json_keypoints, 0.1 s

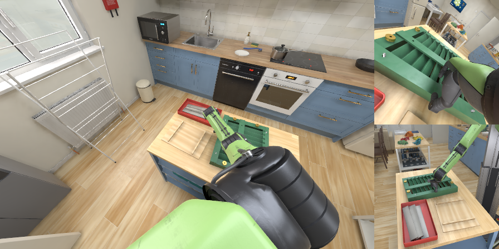R 371 -520 62, -2 -1 -100, -84 -54 2, 30, tips 16 16 107, 16 77 108, 6 44 74, -10 41 66. Base. Head -35 52. Camera 111 -44 802, 51 -35 -79, -57 -82 0
{"arm": {"points": [373.5, -519.5, 182.5, 391.7, -507.0, 61.9, 350.1, -533.9, 63.1], "thumb": [15.9, 16.0, 106.9], "index": [16.3, 77.5, 107.6], "middle": [6.3, 43.6, 74.0], "ring": [-9.8, 40.5, 66.1]}, "base": [0.0, 0.0, 0.000], "head": [-0.609, 0.906]}

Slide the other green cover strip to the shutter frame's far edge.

{"arm": {"points": [372.1, -520.1, 168.3, 392.1, -507.1, 48.1, 350.3, -534.2, 48.5], "thumb": [15.8, 15.2, 106.6], "index": [15.5, 77.4, 106.9], "middle": [6.3, 43.1, 73.9], "ring": [-9.9, 40.4, 65.3]}, "head": [-0.608, 0.906]}
